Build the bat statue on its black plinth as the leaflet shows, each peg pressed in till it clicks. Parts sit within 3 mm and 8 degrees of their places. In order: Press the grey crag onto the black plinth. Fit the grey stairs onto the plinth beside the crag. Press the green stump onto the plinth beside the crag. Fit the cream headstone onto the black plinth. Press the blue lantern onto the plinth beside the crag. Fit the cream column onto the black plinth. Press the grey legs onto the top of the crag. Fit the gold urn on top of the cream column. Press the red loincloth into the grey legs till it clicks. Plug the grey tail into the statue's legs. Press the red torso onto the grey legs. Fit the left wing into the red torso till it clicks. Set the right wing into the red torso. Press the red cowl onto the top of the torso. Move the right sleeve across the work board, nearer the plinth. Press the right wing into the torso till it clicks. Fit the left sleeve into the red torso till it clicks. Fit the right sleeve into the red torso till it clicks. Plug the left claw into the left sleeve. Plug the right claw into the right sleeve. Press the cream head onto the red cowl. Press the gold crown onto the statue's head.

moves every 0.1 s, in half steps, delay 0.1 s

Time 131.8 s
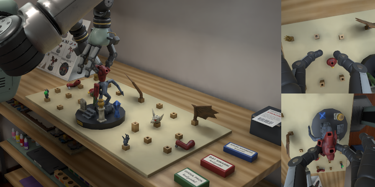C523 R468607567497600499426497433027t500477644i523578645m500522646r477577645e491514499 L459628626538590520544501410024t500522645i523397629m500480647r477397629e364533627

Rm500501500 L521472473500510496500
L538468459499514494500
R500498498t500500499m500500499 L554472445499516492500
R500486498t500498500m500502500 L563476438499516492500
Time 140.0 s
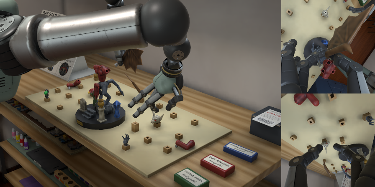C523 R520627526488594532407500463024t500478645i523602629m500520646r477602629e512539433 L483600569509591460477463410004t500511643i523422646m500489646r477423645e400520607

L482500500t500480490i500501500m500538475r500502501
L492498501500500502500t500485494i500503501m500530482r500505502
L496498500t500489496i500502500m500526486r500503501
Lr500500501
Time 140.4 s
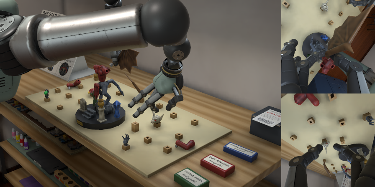C523 R520627526488594532407500463024t500478645i523602629m500520646r477602629e512539433 L480601569505591459478461410005t500512644i523424646m500489647r477426646e399520608

Li500499499m500525486r500498499
L496498498508498497500
L496500496515496494500
L496498496519496492500t500487494i500499500r500498499
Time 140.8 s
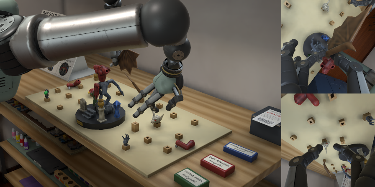C523 R520627526488594532407500463024t500478645i523602629m500520646r477602629e512539433 L480601569507593463479465409006t500512644i523424645m500489646r477425646e399519607

L496500496517496492500
L496500498511496495500
L496498500504498498500
hold
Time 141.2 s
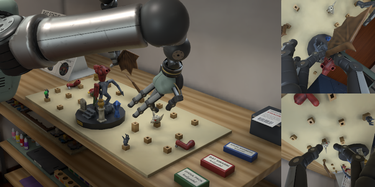C523 R520627526488594532407501463024t500478645i523602629m500520646r477602629e512539433 L480601569512596473480476405006t500512644i523423645m500489646r477423645e397516606

hold
L496500500498502498500
L496500498496504496500
L494500499
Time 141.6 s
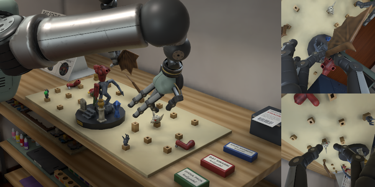C523 R520627526488594532407500463024t500478645i523602629m500520646r477602629e512539433 L480601569513595472479475406006t500512644i523423645m500489646r477423645e397516607

L492502499
L492502499
L494502499
L494502499
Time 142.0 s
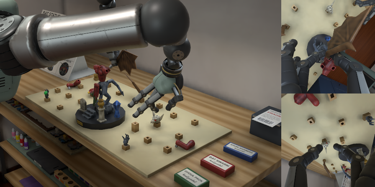C523 R520627526488594532407500463024t500478645i523602629m500520646r477602629e512539433 L479602569513595471478474406006t500512644i523423645m500489646r477423645e396517608

hold
L494500501
hold
hold
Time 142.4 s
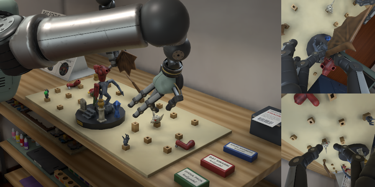C523 R520627526488594532407500463024t500478645i523602629m500520646r477602629e512539433 L479602569513595471478474406005t500512644i523423645m500489646r477423645e396517608

hold
L494504499
L488510497
L482516498t500486494i500499500m500527485r500499500
L482520498m500526485
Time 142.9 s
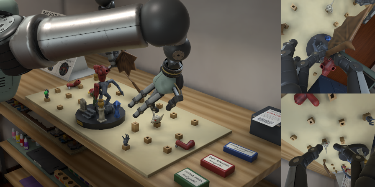C523 R520627526488594532407500463024t500478645i523602629m500520646r477602629e512539433 L478603568513595471478474406005t500512644i523423645m500489646r477423645e395518609

L481520496t500485494m500526485
L479524496t500482492m500530482
L479520496t500479489m500532479
Lt500480488m500526483
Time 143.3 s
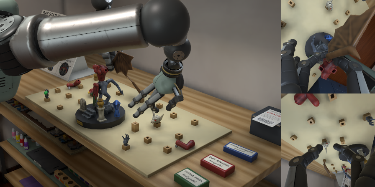C523 R521627526488594532407500463024t500478645i523602629m500520646r477602629e512539433 L476607568513595471478474406000t500508643i523422645m500500641r477422645e394520611

Lt500477485m500529479
Lt500474483m500532475
L490500501t500494498i500478486m500505499r500477486
Lt500483491i500482489m500521488r500482490
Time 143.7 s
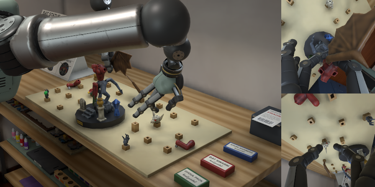C523 R520627526488594532407500463024t500478645i523602629m500520646r477602629e512539433 L475608567513595471478474406000t500508643i523422645m500499642r477422645e394520611

L498492504t500473482i500492495m500534473r500493496
L505482506t500500501i500490492m500498502r500491493
L507476505t500489495i500496497m500516492r500495496
L506476503t500478487i500501501m500532477r500499499
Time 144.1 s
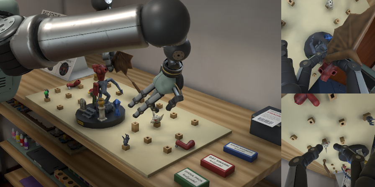C523 R520627526488594532407500463024t500478645i523602629m500520646r477602629e512539433 L476607568513595471478474406000t500507643i523406636m500497644r477406637e394520611

L504482502t500473481i500506505m500540466r500505504
Lt500475483i500506505r500506505
Lt500475483i500507505m500540466r500504503
Li500504503m500540467r500503502
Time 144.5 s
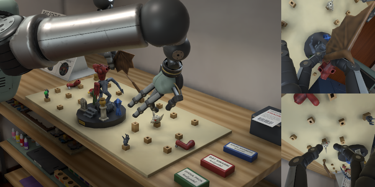C523 R520627526488594532407500463024t500478645i523602629m500520646r477602629e512539433 L477606569512595471478474406000t500504642i523406637m500497645r477407637e395519610

Lr500503502
Li500502501
L498490502i500501501r500502501
L500492504r500502501
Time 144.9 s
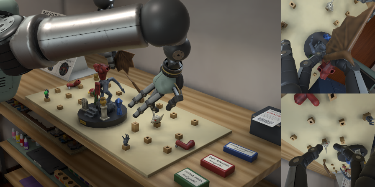C523 R520627526488594532407500463024t500478645i523602629m500520646r477602629e512539433 L478605568513595471478474406000t500504642i523411640m500497645r477411640e395519610

L498498502i500502501r500502501
L490508499i500501501r500504502
L480514498i500501501r500504502
L473518497i500502501r500504502
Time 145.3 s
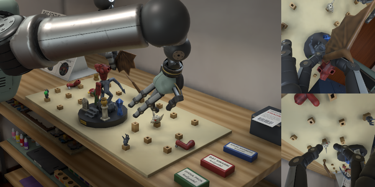C523 R520627526488594532407500463024t500478645i523602629m500520646r477602629e512539432 L478606568514595471477474406000t500503641i523412641m500496645r477414642e395519610

L474518499i500499500m500541466r500504502
L480512500m500542464r500504502
Lm500542464
Lt500478486r500503501
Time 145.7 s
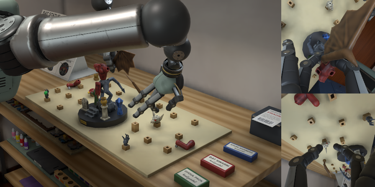C523 R520627526488594532407500463024t500478645i523602629m500520646r477602629e512539433 L477608568514595471477474406000t500502640i523414642m500495646r477419644e394520611

hold
L482510502r500502501
L480512500m500544463
L480514500
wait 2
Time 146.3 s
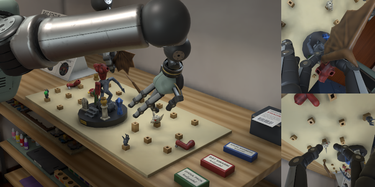C523 R520627526488594532407500463024t500478645i523602629m500520646r477602629e512539433 L476608568514594470477474406000t500501640i523413641m500494647r477422645e394520611

L486512500
L492508499
L498500500
L500492502
L498490500m500545462
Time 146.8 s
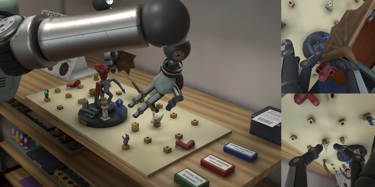C523 R520627526488594532407500463024t500478645i523602629m500520646r477602629e512539433 L477608568513595471478474406000t500501640i523413641m500493647r477422645e395520610

Lt500478485
hold
hold
L508474515500494502500
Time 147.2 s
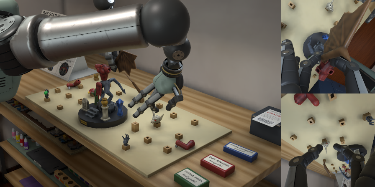C523 R520627526488594532407500463024t500478645i523602629m500520646r477602629e512539433 L478607568513595471478474406000t500501640i523413641m500493647r477422645e396520610

L521454528500488500500
L519460522500490498500
hold
L496482500
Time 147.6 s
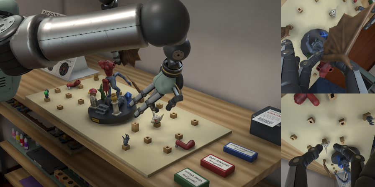C523 R520627526488594532407500463024t500478645i523602629m500520646r477602629e512539433 L482601572515594471483473405000t500501640i523413641m500493647r477422645e396518609

L494484501
hold
hold
L498490502502500502500
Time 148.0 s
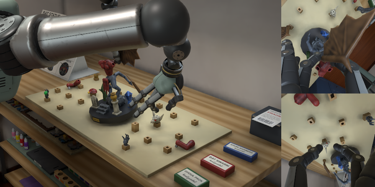C523 R520627526488594532407500463024t500478645i523602629m500520646r477602629e512539432 L482601572515595471483473405000t500501640i523413641m500493647r477422645e396518608

L502492502500500502500
L506494501500500504500
L506496503501500506500
L508498503499500506500
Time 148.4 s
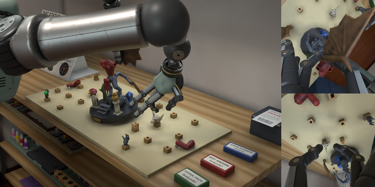C523 R520627526488594532407500463024t500478645i523602629m500520646r477602629e512539432 L483601572512595471484473405000t500501640i523413641m500493647r477422645e398518607

L509498505499500506500
L509500505499500506500
L510500503499500506500
L509502505499500506500
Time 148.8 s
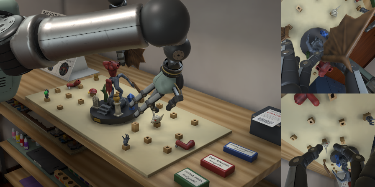C523 R520627526488594532407500463024t500478645i523602629m500520646r477602629e512539433 L486603573507595469486470406000t500501640i523413641m500493647r477422645e403519604

L508502503499500506500
L506502503499502506500
R496496500t500501500m500499500 L504502504501500506500
R491490505502494502500t500504500m500496500 L502500502500500504500
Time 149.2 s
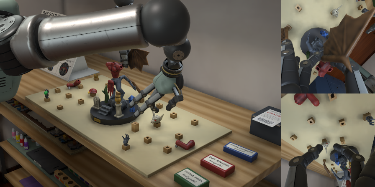C523 R520627526488594532407500463024t500478645i523602629m500520646r477602629e512539433 L489605573502595468487468406000t500501640i523413641m500493647r477422645e409520599

R482484514505488506500 L500508500500500504500t500485492i500496497m500536474r500493496
R471490529509482507500t500504500m500496500 L498506502500500502500t500499501i500492494m500514493r500486492
R461504543511478509500t500504500m500496500 L496502504t500509504i500493495m500498499r500481488
R456514551513474511500t500504500m500496500 L497502506t500513503i500487490m500495499r500485490
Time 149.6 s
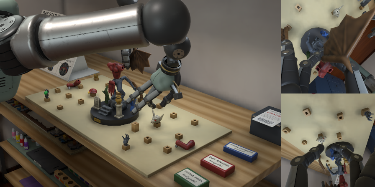C523 R516626531480592535411499454016t500482645i523602629m500516646r477602629e512539434 L490606574500595467488468406000t500503642i523411640m500492648r477413641e412521597

R454522556516474512500t500504500m500496500 L497504506t500515503m500493499r500489492
R452526556517474512500t500504500m500496500 L496500504t500515502i500493494m500490499r500493495
R452528554517474512500t500504500m500496500 L494498503498498498500t500512501i500496497m500491500
R453530550517476510500t500504500m500496500 L494494503496496496500t500507500i500496496r500498498
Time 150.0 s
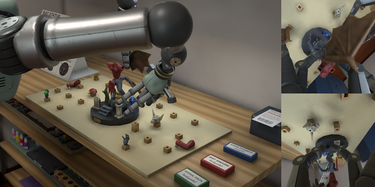C523 R506631543465585539423497436007t500486645i523602629m500511646r477602629e515543443 L490607575500595467488468406016t500518645i523403634m500484646r477398630e412522597

R457530547517480508500t500504500m500495500 L493492505495494494500t500503500i500493494
R466528536513484507500t500504500m500495500 L493490505493494495500i500496496r500498498
R473524525511488505500t500504500m500496500 L493492507493494493500i500496496r500497497
R485514512506494503500t500501500m500499500 L493490507491492493500i500498498
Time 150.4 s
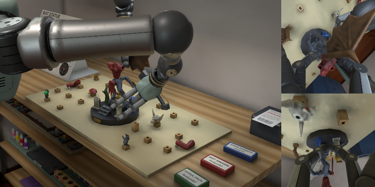C523 R498638552454578542433500426000t500491645i523602629m500507647r477602629e517549452 L489605576505593463490464407025t500522645i523399631m500480647r477400631e408523601

Rt500508497i500498502m500487494r500498502 L493488507491490493500
Rt500519490i500496504m500471482r500495505 L493490507491492493500
Rt500523487i500494505m500466477r500494505 L493490507493494493500
R498498500t500516491i500494505m500476485r500494505
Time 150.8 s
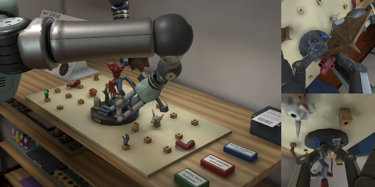C523 R497639553452577542434501425000t500493644i523600631m500504646r477600632e517551453 L489603577513590458494459409025t500522645i523397629m500480647r477400631e402525608

Rt500508495i500494505m500485492r500494505
Rt500501498i500494505m500495497r500494505
Rt500499499i500493505m500498499r500493505
R496500500i500496503m500499499r500497502
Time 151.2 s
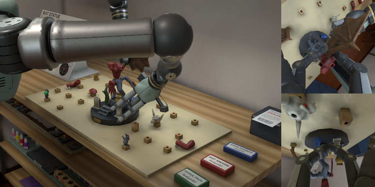C523 R497639553452577542434501425000t500491644i523594637m500505646r477593637e517551453 L489603578514589458494458409025t500522645i523397629m500480647r477400631e400525609

R493506505i500501499r500501499 L496500498498502500500
R487516510i500502498m500498499 L496502496t500498500m500502500r500498498
R483524514i500503498r500502499e501512524 Lt500495500m500505500
R482526516i500500499e503508526 Lm500505500
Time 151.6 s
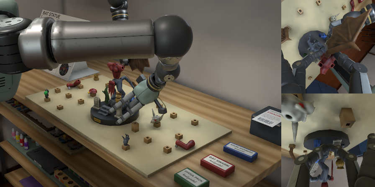C523 R495642555452577542434501425000t500490644i523592638m500505646r477592638e517552455 L489603577513589457493457410023t500522645i523397629m500481647r477400632e401526609

R485520512i500499501 Lt500495500m500505500
R489514507i500499500r500503498 Lt500495500m500505500r500497497
R492514503i500498501m500497499 Lt500495500m500505500
R496516498i500499500 Lt500495500m500506500
